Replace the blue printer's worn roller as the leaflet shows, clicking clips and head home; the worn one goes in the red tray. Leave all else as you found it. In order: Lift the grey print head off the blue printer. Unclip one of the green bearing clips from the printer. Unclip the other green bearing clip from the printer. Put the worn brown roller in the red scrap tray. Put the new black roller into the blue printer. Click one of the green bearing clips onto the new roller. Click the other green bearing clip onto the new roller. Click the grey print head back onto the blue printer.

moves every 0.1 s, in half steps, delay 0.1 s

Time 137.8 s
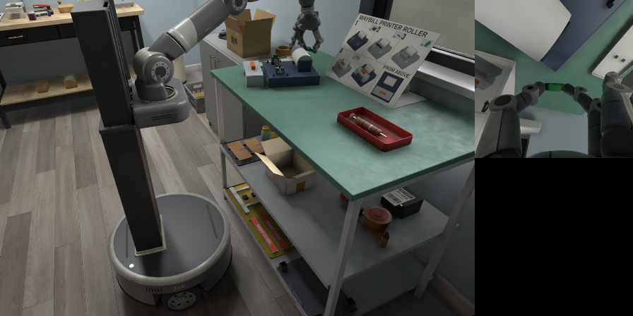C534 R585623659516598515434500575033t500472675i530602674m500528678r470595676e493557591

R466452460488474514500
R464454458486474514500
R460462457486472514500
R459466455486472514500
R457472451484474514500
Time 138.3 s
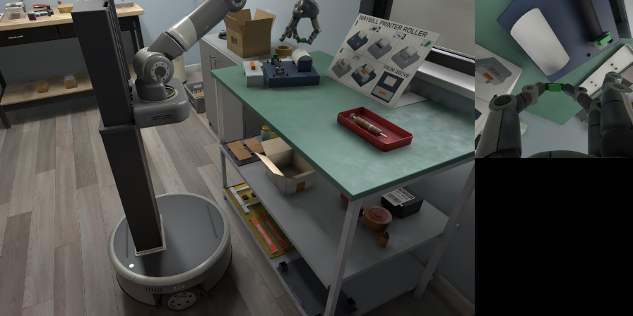C534 R576611649503600507418499557033t500472675i530602674m500528678r470595676e493554589

R454478448484474512500
R452488448482474511500
R450494446482472509500e469456493
R451508450482472509500
R453514450482474509500
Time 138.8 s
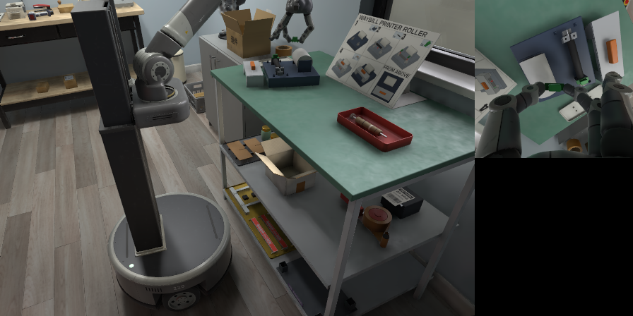C534 R562606634494599491405497532033t500472675i530602674m500528678r470595676e486543585

R455522452481474507500
R457530455481472505500
R456536459481472505500
R460540459481472505500t500508498m500486496
R465544462483476503500e483482489
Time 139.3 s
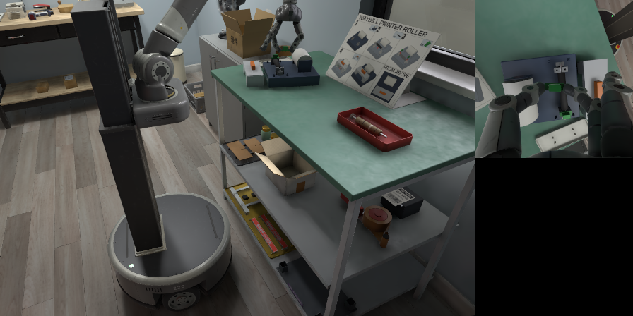C534 R550614621493596473400495507033t500472675i530602674m500528678r470595676e477532582

R470542469486480502500
R481534481490488500500
R491528494496494501500
R498518500
hold
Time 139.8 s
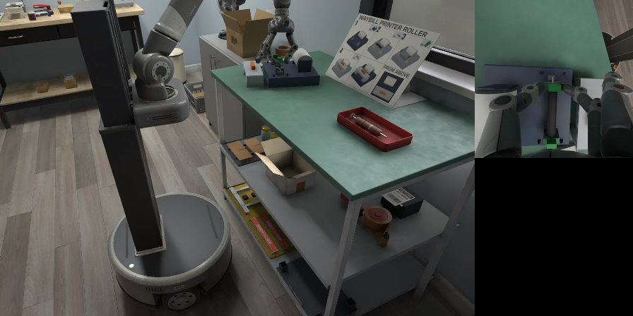C534 R545623615496593463400494494033t500471675i530602674m500528678r470595676e474530580

hold
hold
hold
R500510500
R498520500
R498520500
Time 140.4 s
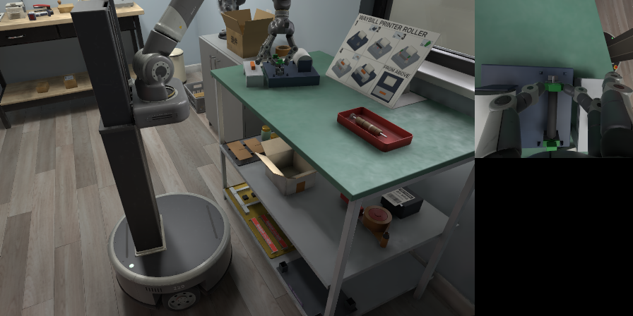C534 R545625615496593464400494494033t500471675i530602674m500528678r470595676e474530581

R500512500
R500508500502500498500
R500508500
hold
R500502500
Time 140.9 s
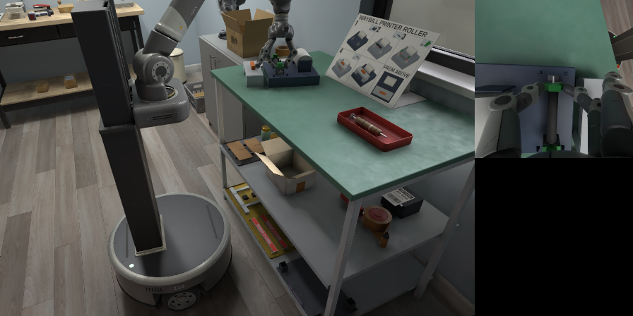C534 R545628615497593464400494494033t500471675i530602674m500527678r470595676e475530581

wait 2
Rt500506498i500504497m500490497
Rt500502499i500502499m500496499
Rt500499500i500501500m500501500
Rt500498500m500502500
Rt500497500m500503500
Rt500496500i500499500m500504500
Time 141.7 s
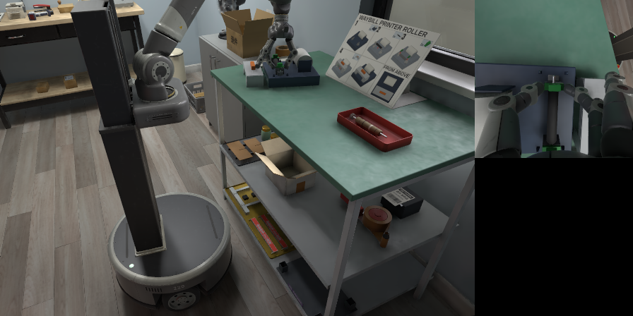C534 R545629615497593464400494494036t500469675i530602674m500529678r470595676e475531581

Rt500496500i500504498r500506497
Ri500510493m500503500r500514493
Ri500515490r500519489
Ri500512491r500519488
Ri500512491r500516489
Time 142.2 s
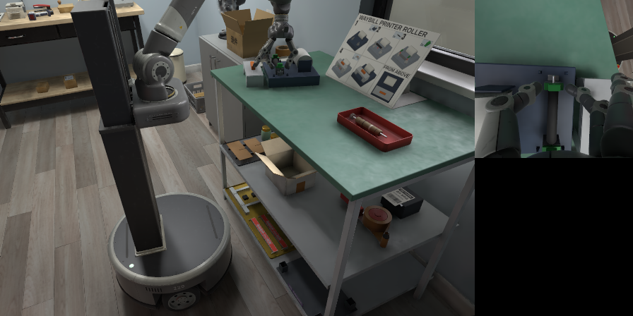C534 R544629615497593464400494494045t500465675i530613667m500533678r470609669e475531581

Ri500509492r500512491
Ri500507494r500507494
R500494500t500503501i500503497m500496500r500504497
R500470498500506500500t500504501m500495500
R500448498502512500500t500504500m500495500
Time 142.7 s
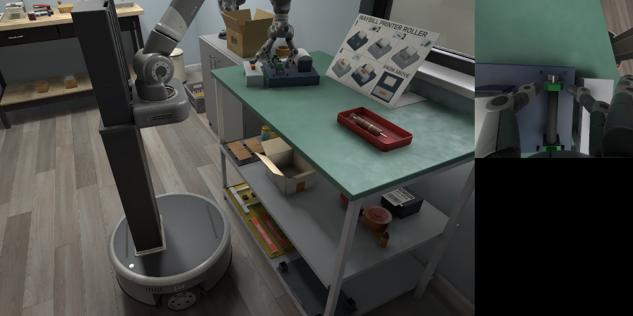C534 R544627615497593464400494495043t500466676i530621661m500532678r470623659e475530581

R500456498504520501500t500505500m500495500
R500478498506526499500t500506500m500495500
R502490500506530499500m500495500
R500490498506530499500t500505500m500495500
R500492498507530497500t500505500m500495500
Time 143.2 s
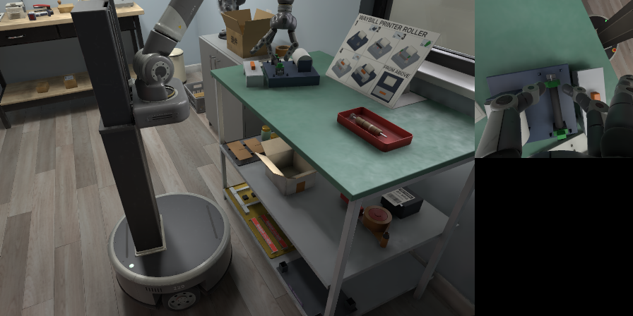C534 R545619615490595470402495518028t500473676i530621661m500525678r470625657e474529579

R500492498507530497500t500505500m500495500
R500490498507530497500t500505500m500495500
R502490498507530497500t500505500m500495500
R500492498507530497500t500505500m500495500
R500494498507530495500t500505500m500495500
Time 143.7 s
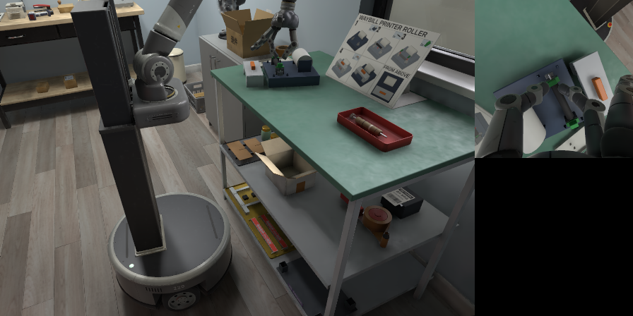C534 R545617615486597480411496545015t500480676i530621661m500518678r470625657e474528576

R498492498505530495500t500505500m500495500
R499492496505528495500t500505500m500495500
R500494498505528495500t500505500m500495500
R500496498505530495500t500505500m500494500
R500496498505530495500t500505500
